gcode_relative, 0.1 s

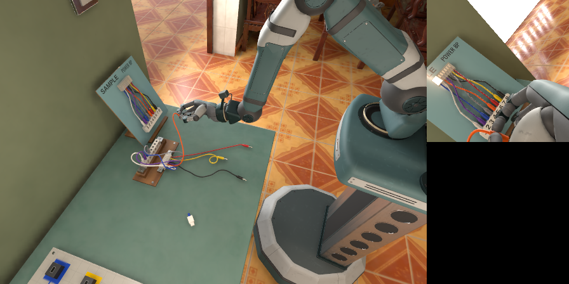R 632 153 124, 64 75 -18, 69 -66 -28, 0, tips 18 37 106, 21 54 108, 7 45 62. Base. Camera 291 617 704, 26 -57 -78, -91 -42 1

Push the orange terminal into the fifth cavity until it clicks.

G91 G1 X9.4 Y13.0 Z-2.1 A-1.0 B-3.4 C1.3 S0.2
